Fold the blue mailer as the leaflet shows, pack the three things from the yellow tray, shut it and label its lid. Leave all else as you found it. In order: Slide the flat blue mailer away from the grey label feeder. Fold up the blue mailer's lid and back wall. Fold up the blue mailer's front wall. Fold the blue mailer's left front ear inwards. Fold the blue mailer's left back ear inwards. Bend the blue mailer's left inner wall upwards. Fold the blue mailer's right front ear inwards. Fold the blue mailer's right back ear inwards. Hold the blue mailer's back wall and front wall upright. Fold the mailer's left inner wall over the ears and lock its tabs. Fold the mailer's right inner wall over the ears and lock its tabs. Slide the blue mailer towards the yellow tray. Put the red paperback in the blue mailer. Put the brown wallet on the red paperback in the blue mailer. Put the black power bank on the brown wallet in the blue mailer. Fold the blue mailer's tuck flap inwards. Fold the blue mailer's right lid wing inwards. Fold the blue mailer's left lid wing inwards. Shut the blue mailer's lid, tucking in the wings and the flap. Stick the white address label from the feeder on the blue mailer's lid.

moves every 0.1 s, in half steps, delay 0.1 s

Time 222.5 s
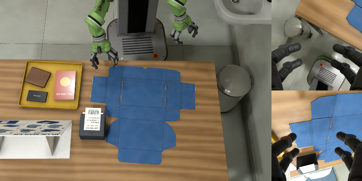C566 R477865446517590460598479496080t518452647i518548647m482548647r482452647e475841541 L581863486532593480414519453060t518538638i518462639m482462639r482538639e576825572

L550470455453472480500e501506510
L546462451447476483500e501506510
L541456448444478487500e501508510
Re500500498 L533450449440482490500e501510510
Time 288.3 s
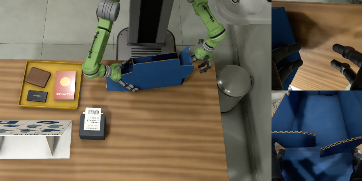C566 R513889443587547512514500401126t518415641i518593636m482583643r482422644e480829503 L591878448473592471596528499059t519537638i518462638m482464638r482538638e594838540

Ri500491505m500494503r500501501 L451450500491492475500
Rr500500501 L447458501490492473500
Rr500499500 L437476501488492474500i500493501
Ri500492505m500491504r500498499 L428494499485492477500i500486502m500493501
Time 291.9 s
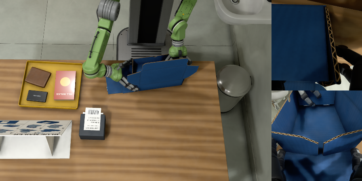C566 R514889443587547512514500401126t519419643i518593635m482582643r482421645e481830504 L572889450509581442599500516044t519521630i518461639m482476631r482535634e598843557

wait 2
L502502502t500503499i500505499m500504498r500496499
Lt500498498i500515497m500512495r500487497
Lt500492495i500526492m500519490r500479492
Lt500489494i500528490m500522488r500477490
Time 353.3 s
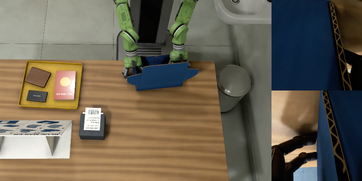C566 R514893437512582443599497517014t519492628i518522627m482516629r482495631e494847548 L574892446509581442599501516005t518514630i518493629m482492629r482513629e596844554

R500498490494510501500 L498498470494510501500
R498498488494512501500 L497498464494512501500
R497500486496512501500 L496498462494512501500
R499500486498512500500 L496498462496512501500
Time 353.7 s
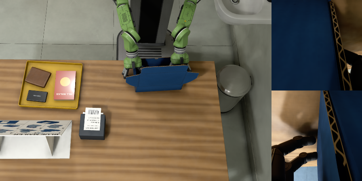C566 R513892435508581442599498511014t519492628i518522628m482517629r482496631e494847547 L574891440505580440600501510005t518514630i518493629m482492629r482513629e595845551

R500500488498510500500 L497498466498512500500
R501500494498506500500 L497498478
hold
hold
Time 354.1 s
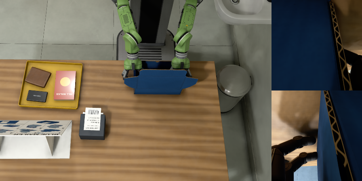C566 R512892432504581441600498504014t519492628i518522628m482517629r482495631e494847545 L573891434501580440600501503005t518514630i518493629m482492629r482513629e593845546

hold
hold
hold
hold
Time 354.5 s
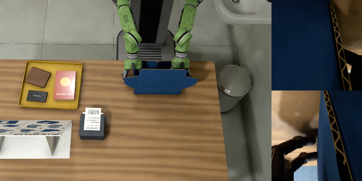C566 R512892432504581441600498504014t519492628i518522628m482517629r482495631e494847545 L573891434501580440600501503005t518514630i518493629m482492629r482513629e593845546

B500498500
B501489500
B503475501
B505461501
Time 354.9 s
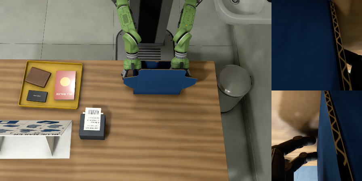C566 R511892432504581441600498504014t519492628i518522628m482517629r482495631e492847545 L572891434501580440600502503005t518514630i518493629m482492629r482513629e591845546

R487502499 B506451501
B506446501
L492500502498500500500 B506447501
B505452501
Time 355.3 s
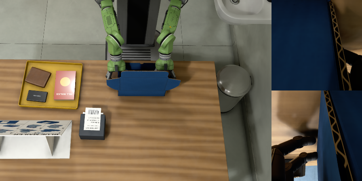C566 R488892429505580441600497505014t519492628i518522628m482517629r482496631e473847542 L549891431502580440600501504005t518514630i518493629m482492629r482513629e572845543

B504462501
B503475501
B501490500
hold
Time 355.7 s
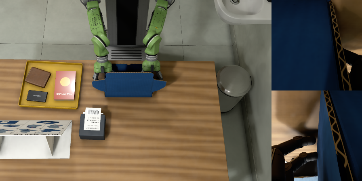C566 R474892428505580441600497505014t519492628i518522628m482517629r482496631e456847540 L535891429502580440600501504005t518514630i518493629m482492629r482513629e555845542

hold
hold
hold
hold
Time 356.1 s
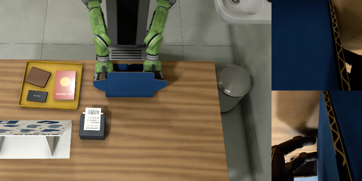C566 R476892428505581441600498505014t519492628i518522628m482517629r482495631e456847540 L536891430501580440600502504005t518514630i518493629m482492629r482513629e555845542

hold
hold
hold
hold
